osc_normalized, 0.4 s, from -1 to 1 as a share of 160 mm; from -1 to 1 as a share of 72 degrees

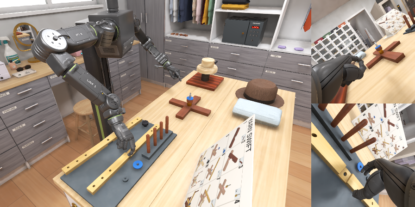R 265 -582 60, -13 -28 -95, 91 -41 0, 50, tips 13 8 105, 20 71 106, 6 71 105, -8 34 55, -18 33 50. L 417 73 76, 30 -34 -89, -77 47 -44, 0, tips 28 -66 79, 24 -92 102, 4 -33 54, -8 -32 49, -18 -32 46. Base. Camera 499 -1090 629, -16 83 -54, 98 18 -1

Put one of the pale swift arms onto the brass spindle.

[0.008, 0.000, -0.044, 0.000, 0.000, 0.000, -0.18, 0.000, 0.014, 0.005, 0.000, -0.007, 0.000, 0.000, -0.019, 0.000, 0.000, 0.000, 0.000, 0.000, 0.000, 0.000, 0.000, 0.000, 0.000, 0.000, 0.000, 0.000, 1.00, 0.000, 0.000, 0.000, 0.000, 0.000, 0.000, 0.000, 0.000, 0.000, 0.000, 0.000, 0.000, 0.000, 0.000, 0.000, 0.000, 0.000, 0.000]
